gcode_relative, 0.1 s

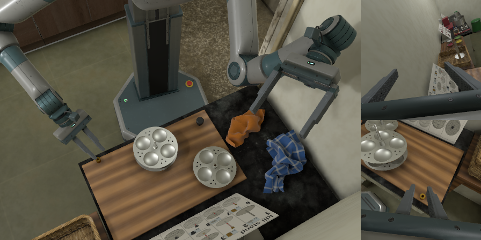R 449 -387 87, 54 37 -75, 56 -83 -1, 32. L 706 77 600, 56 -77 -29, -81 -44 -40, 128. Camera 973 -291 1355, -40 17 -90, 31 95 4

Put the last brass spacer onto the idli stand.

T1 G91 G1 X0.2 Y-0.2 Z-0.7
